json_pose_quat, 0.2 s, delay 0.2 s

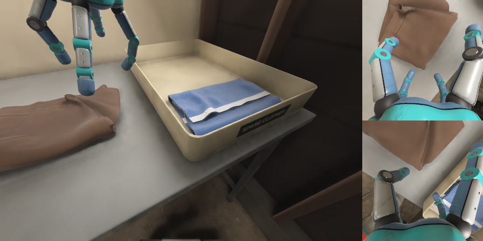R 385 137 969, 4 25 -97, 31 -92 -23, 70, tips 0 -42 123, 96 0 109, 0 42 123, -96 0 109. L 330 343 970, 17 -19 -97, 24 -94 23, 111, tips 0 91 112, 65 0 123, 0 -34 123, -47 0 123. Base. Head 0 43. Camera 159 0 1046, 73 0 -68, 0 -100 0
{"right": {"position": [0.385, 0.137, 0.969], "rotation": [0.122, -0.980, -0.152, -0.041], "gripper": 0.070, "thumb": [0.000, -0.042, 0.123], "index": [0.096, 0.000, 0.109], "middle": [0.000, 0.042, 0.123], "ring": [-0.096, 0.000, 0.109]}, "left": {"position": [0.330, 0.343, 0.970], "rotation": [0.107, 0.983, 0.131, 0.070], "gripper": 0.111, "thumb": [0.000, 0.091, 0.112], "index": [0.065, 0.000, 0.123], "middle": [0.000, -0.034, 0.123], "ring": [-0.047, 0.000, 0.123]}, "base": [0.000, 0.000, 0.000], "head": [0.001, 0.751]}

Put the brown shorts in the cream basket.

{"right": {"position": [0.386, 0.136, 0.969], "ring": [-0.097, 0.000, 0.109]}, "left": {"position": [0.331, 0.343, 0.970], "index": [0.064, 0.000, 0.123], "middle": [0.000, -0.033, 0.123], "ring": [-0.047, 0.000, 0.124]}, "base": [0.018, -0.006, 0.142], "head": [0.000, 0.750]}
